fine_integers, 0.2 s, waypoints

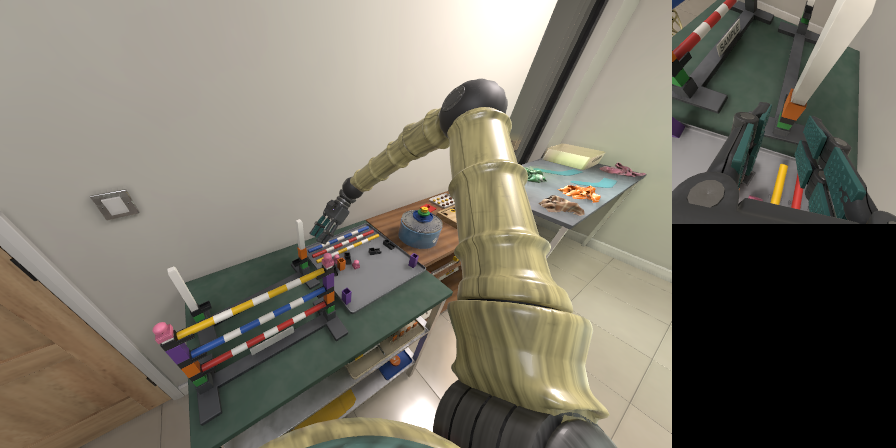R 768 -347 192, -5 70 -71, 100 8 1, 39. Base. Camera 125 -45 744, 71 -42 -57, -51 -86 0
76833,-34720,19209,-16794,-18311,-6987,3925,0,0,0

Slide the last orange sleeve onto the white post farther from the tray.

73530,-40790,12918,-16545,-18324,-6933,3625,54,1,-8
